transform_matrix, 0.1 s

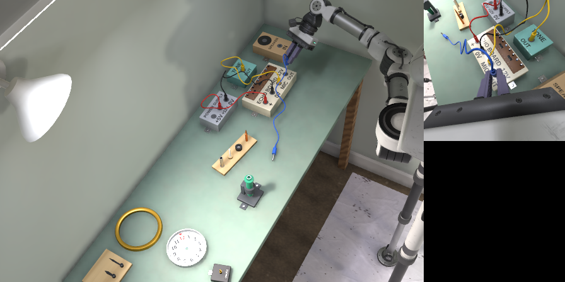R 685 -419 125, 36 58 -73, 86 -51 1, 12. Base. Camera 288 1021 1669, 28 -52 -81, -93 -35 -10
matrix: 0.367 0.858 0.361 0.685 0.630 -0.514 0.583 -0.419 0.685 0.013 -0.728 0.125; gripper: 0.012
base: 0.000 0.000 0.000

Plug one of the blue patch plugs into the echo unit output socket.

matrix: 0.365 0.858 0.361 0.687 0.629 -0.513 0.584 -0.418 0.686 0.014 -0.727 0.119; gripper: 0.000
